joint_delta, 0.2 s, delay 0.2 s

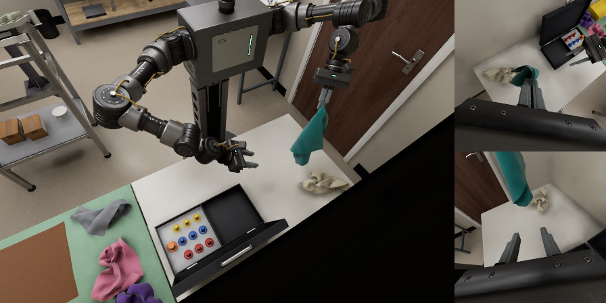R joints 104 50 -120 108 -15 17 81, 561 -158 1077, 21 79 -58, 97 -26 0, 42. L joints 117 31 -88 107 -69 7 129, 568 97 1250, 41 -41 -82, -71 -71 0, 2. Torso joints 789. Base. Camera 896 -499 1835, -46 30 -84, 49 87 5

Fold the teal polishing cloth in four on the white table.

R499502501507501488505500 L500491497491495502506498 B500500500
